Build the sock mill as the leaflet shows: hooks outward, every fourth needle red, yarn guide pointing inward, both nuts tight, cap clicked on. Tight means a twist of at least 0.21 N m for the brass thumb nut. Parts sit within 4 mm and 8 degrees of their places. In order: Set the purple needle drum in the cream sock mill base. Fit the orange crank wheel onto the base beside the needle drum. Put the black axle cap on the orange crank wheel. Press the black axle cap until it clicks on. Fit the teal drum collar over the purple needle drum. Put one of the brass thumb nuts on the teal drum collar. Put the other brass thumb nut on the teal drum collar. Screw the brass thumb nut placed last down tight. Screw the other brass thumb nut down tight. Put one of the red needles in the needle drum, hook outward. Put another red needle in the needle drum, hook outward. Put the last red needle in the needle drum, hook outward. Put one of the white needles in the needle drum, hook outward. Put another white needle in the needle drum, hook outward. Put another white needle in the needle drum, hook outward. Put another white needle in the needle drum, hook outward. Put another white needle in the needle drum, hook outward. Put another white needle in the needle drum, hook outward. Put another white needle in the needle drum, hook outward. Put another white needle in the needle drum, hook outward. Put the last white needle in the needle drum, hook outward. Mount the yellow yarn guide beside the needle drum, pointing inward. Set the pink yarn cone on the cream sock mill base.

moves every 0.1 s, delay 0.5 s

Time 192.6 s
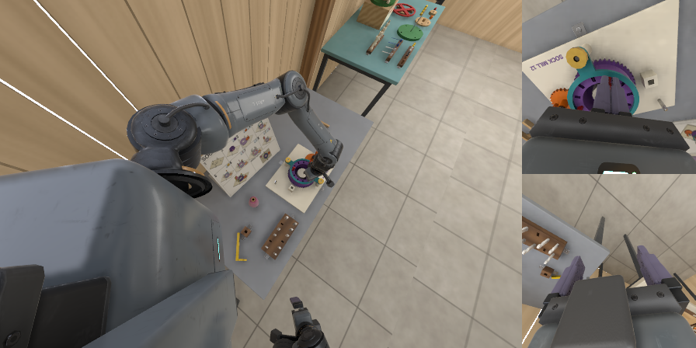C569 R534686188500600500518500402094e452643151 L566717326500600500408500460005e519592344 E580568

L500500501500500500509
hold
hold
L500498499
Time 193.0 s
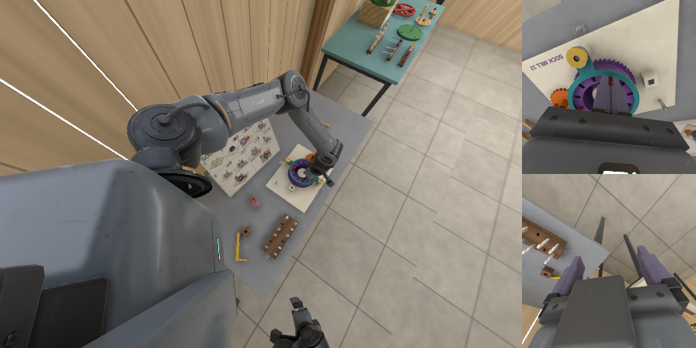C569 R534686188500600500518500402094e452643151 L566717327500600500408500460005e519592344 E580568

L499486498
L497475494500499500500
L486480479500493500500
L474492461500488500503
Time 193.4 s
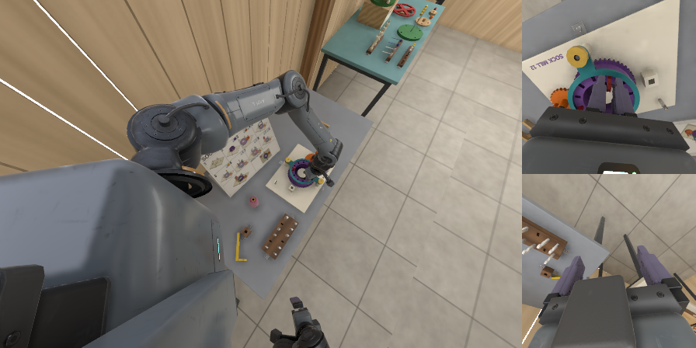C569 R534686188500600500518500402094e452643151 L566717327500600500408500460015e519592344 E580568

L467500450500485500500
L467503449500485500500
L467504449500485500500
L466504449500484500500
